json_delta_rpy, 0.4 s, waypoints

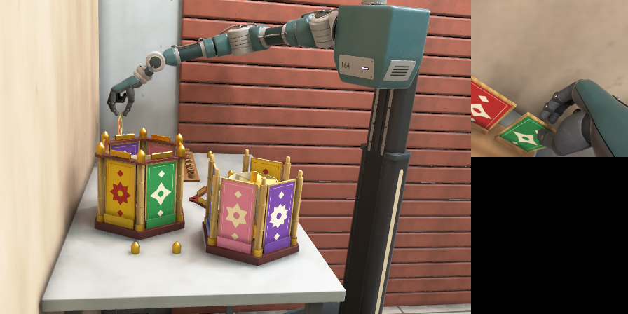R 569 -652 165, 7 -4 -100, 93 -37 8, 14, tips 15 32 125, 24 60 126, 6 62 125, -10 40 66, -21 39 59. Base. Camera 1097 987 514, -51 -81 -28, -86 51 7

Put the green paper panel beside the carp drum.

{"arm": {"position": {"x": -0.4, "y": -0.6, "z": -14.0}, "rotation": {"roll": 0.0, "pitch": 0.0, "yaw": -0.1}, "grip": 0.00, "thumb": {"thumb_x": 0.1, "thumb_y": 8.1, "thumb_z": 0.1}, "index": {"index_x": 0.1, "index_y": -9.4, "index_z": -0.3}, "middle": {"middle_x": 0.0, "middle_y": -8.3, "middle_z": 0.1}, "ring": {"ring_x": 0.0, "ring_y": 0.0, "ring_z": -0.2}, "little": {"little_x": 0.6, "little_y": 0.1, "little_z": -0.5}}, "base": {"forward": 0.5, "left": 0.3, "turn_left": 0.0}}
